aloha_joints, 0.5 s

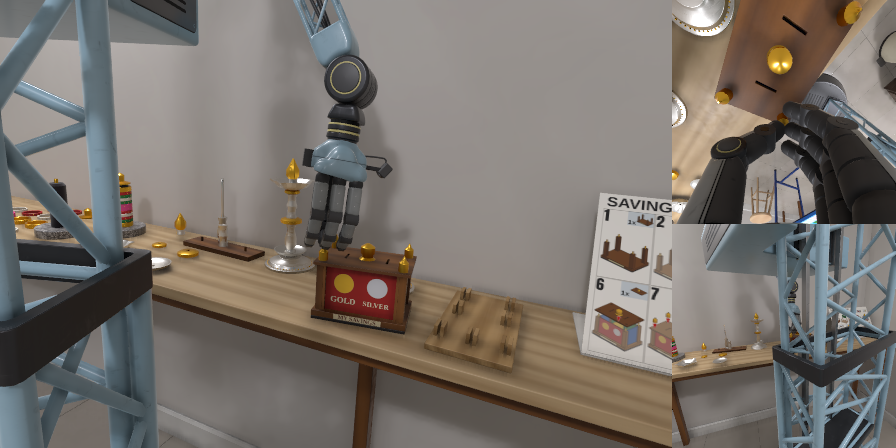R joints 5 61 -35 125 -103 -33 -118, 416 -256 161, -12 10 -99, -96 -26 9, 0, tips 0 -10 176, 30 7 178, 0 11 178, -30 7 178. Torso joints 786. Base. Camera -333 -328 363, 97 7 -23, 9 -99 6
[0.080, 1.069, -0.603, 2.190, -1.798, -0.576, -2.051, 0.00, 0.000, -0.010, 0.176, 0.030, 0.007, 0.178, 0.000, 0.011, 0.178, -0.030, 0.007, 0.178, 0.786, 0.000, 0.000, 0.000]

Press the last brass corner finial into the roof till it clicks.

[0.099, 1.101, -0.576, 2.172, -1.760, -0.559, -2.079, 0.00, 0.000, -0.006, 0.174, 0.030, 0.003, 0.177, 0.000, 0.007, 0.177, -0.030, 0.003, 0.177, 0.786, 0.000, 0.000, 0.000]
